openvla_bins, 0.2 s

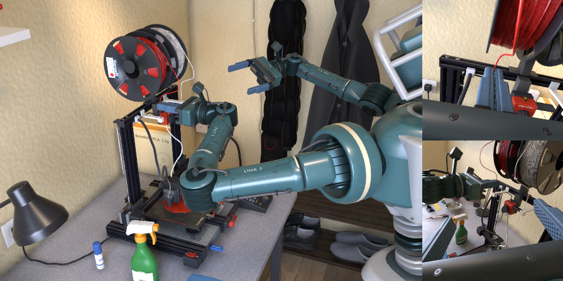R 97 -197 1378, -87 30 -39, -48 -68 56, 110. L -147 -103 1287, -91 -16 37, 41 -42 81, 1. Camera 1733, -3 -89 -45

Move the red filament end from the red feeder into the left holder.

128 128 128 128 128 128 255 128 131 130 128 128 128 0
